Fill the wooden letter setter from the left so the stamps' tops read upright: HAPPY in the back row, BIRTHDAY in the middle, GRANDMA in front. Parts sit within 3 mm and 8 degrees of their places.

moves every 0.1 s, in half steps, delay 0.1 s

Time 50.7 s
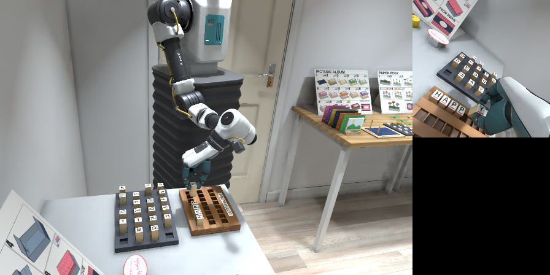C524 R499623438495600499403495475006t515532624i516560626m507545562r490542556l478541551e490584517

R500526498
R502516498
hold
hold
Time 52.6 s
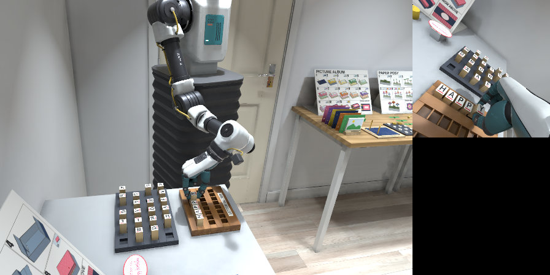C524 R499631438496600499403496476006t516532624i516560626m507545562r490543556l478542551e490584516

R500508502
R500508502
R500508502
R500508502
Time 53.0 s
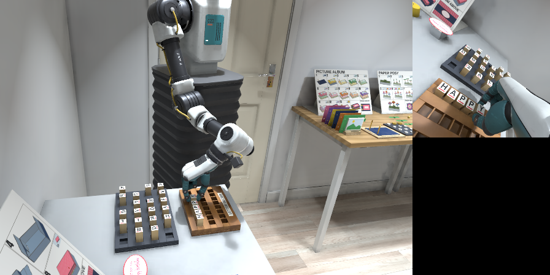C524 R499633438496600499403496476006t516532624i516560626m507545562r490543556l478542551e490584516

R500506502t501506499i501494499
R503500504t500499500i500499500
R503492504t500498500i500502500
R502488502t500496500i500504500
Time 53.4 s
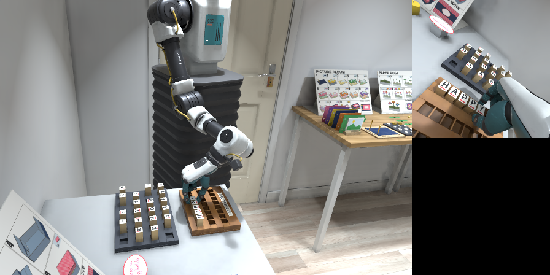C524 R499635438496600499403495476007t516531624i516560626m507545562r490543556l478542551e490584516

R500488502t500494500i499508499m500500502r500499502l500499501
R500490502m500499507r500498504l501498505
Rt500498500m500499505r500499503l500499503
Ri500501500m500500505r500499506l501498503
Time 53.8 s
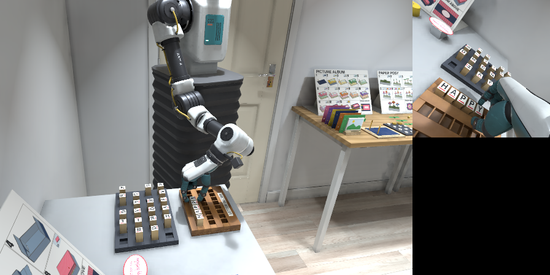C524 R499633438496600499403496476016t515525624i515567625m507544565r490542558l478541553e490584516

Rm500500502l501498503
Rm500500502r500499505
R502486502m500500502r500500502
R502468502t500502500i500498500m499500505r500500502l500501503
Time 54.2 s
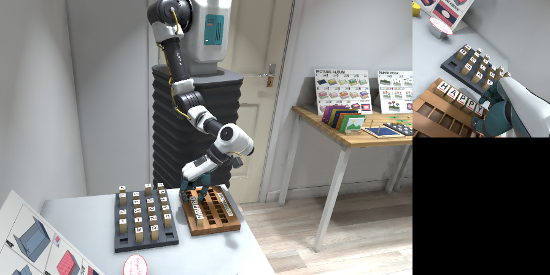C524 R499633438496600499403496476017t515525624i515569625m507544570r490540564l479538557e490584516

R493460493500490500500t500503500m499500504l500501502
R482462481500474500500t500501500i500499500
R464470464500456500500t500503500i500497500
R453476450500438500500t500501500i500499500
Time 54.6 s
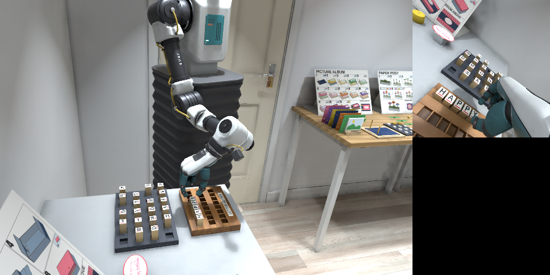C524 R497627436496600499405496468014t516527624i515567625m506543574r490540566l479539559e488585517

R443486442500426500500t500503499i500497499
R440492437498420500500t499500500i499499500
R438496435498418500500
R440496435498418500500
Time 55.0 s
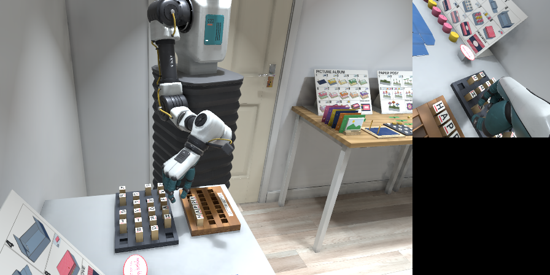C524 R487625424497600498431496428010t516529624i515565625m506543574r490540566l479539559e472588516

R440496435500418500500
R440496435500418498500
R443500438500422498500
R449506447500432498500
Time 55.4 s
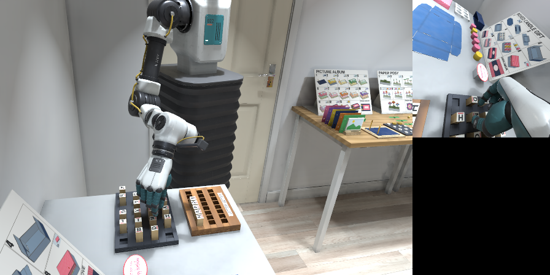C524 R474624410498600496482496402012t515528624i515566625m506543574r490540566l479539559e446584509

R461512459498448498500
R472518471498464498500
R485514485500480498500
hold
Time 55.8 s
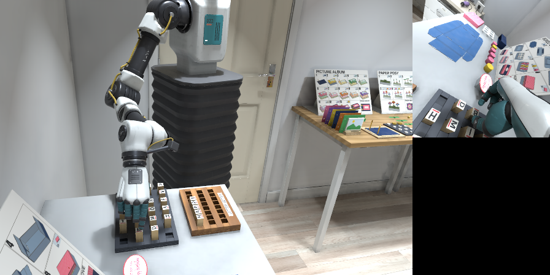C524 R466627401500600496521496402012t515528624i515566625m506543574r490540566l479539559e432577502

R500498500
hold
hold
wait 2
R502500502
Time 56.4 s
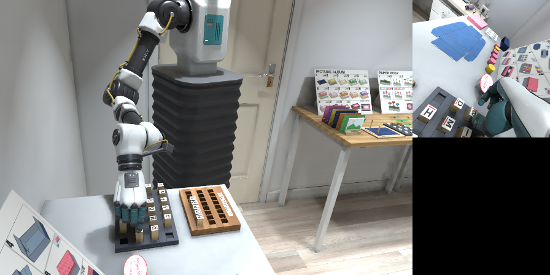C524 R465628400501600496525496403012t515528624i515566625m506543574r490540566l479539559e431576501

hold
hold
R502496502
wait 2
R503508504
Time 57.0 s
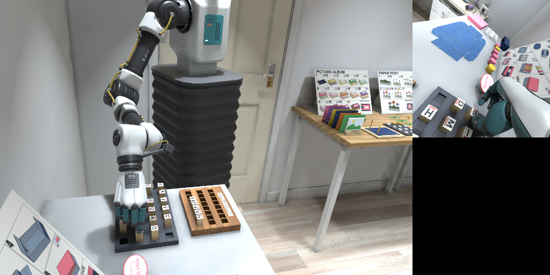C524 R465629400501600496524496403012t515528624i515566625m506543574r490540566l479539559e432576501

R501520504
R501526504
R500522502t500505500i501495500
R502514502
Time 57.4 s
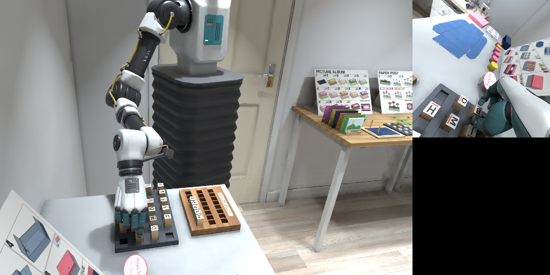C524 R465633400501600496524496403011t515528624i515566625m506543574r490540566l479539559e433577502

R502506500t500505500i500494500
Rt500501500i500498500
R500500502t501505498i501495498m500500499r500500499
Rt501509497i502491497m500500497r500500497l500500498
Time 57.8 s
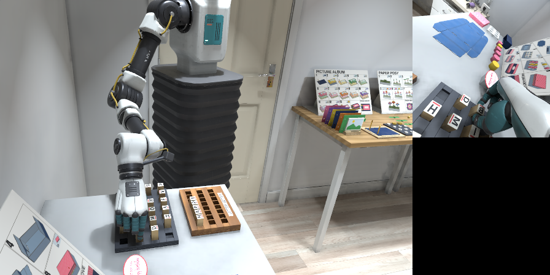C524 R465635400501600496525496403006t515531625i515562626m506544574r490540566l479539559e435578502

Rt501512496i501489496
Rt501511497m500500497r500500497l501500497
R502492502m500500497r500500497
R502482502i502489497m500500497l501501498
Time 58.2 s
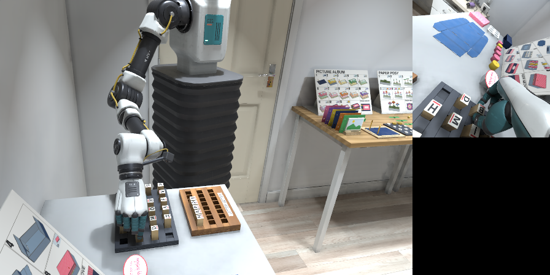C524 R465635400501600496524496403005t515533624i515561625m506544571r490540563l479539557e435578502

R500464502m500500497r500500497l500500498
R500444502
R511436504500492500500m500500497r500500497l500500498
R526440509500478502500
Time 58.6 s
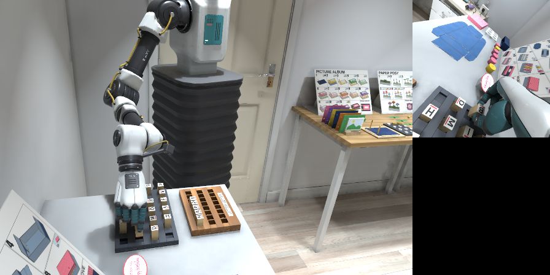C524 R465627400501600496525495403005t515532624i516561625m506544567r491540559l479539554e432576502

R547458519500458502500m500500497r499501498l500501498
R566478525500440500500
R580492531500426500500m500501498
R588496533500420500500m500501498r500501499l500501499
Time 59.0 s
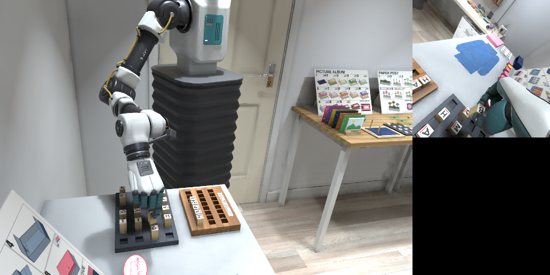C524 R475621404502600496554496416005t515532624i516561625m506544564r490541557l479540552e429574500

R590496533502416498500
R593498534502416498500
R593496534502414500500r500502499
R593498534500416500500
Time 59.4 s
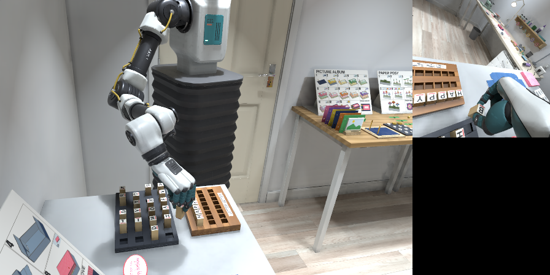C524 R493621411503600498592496460006t515532624i516561625m506545562r490542556l478541551e437575495

R588496531500422498500
R577496529502430500500
R560498525502444500500
R540504518500462500500
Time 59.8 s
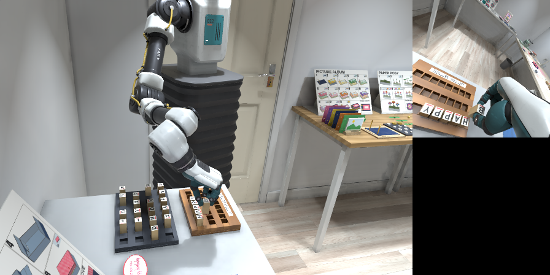C524 R508621416504600500600496506006t515532624i516561625m506545562r490543556l478541551e456574487

R523516512500480500500
R507526505
R501530504
R500524502500500500500
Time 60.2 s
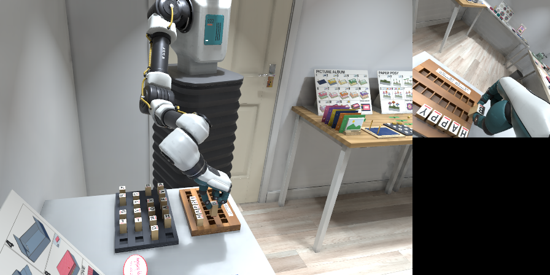C524 R514625419504600501597496525006t515532624i516561625m506545562r490543556l478541551e465573484

R502514502
hold
hold
hold
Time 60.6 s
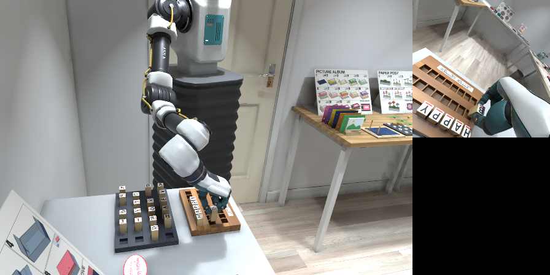C524 R514628419504600501597496525006t515532624i516561625m506545562r490543556l478541551e466572484

hold
hold
hold
R499496504
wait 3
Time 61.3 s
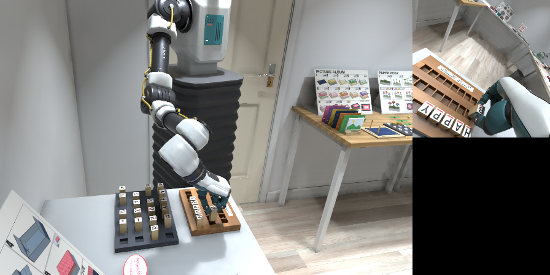C524 R514628419504600501597496525006t515532624i516561625m506545562r490543556l478541551e466573484

R500496502
R500500502500502500500
R503504504500504500500
R503508504500504500500
R501508504
R500508502
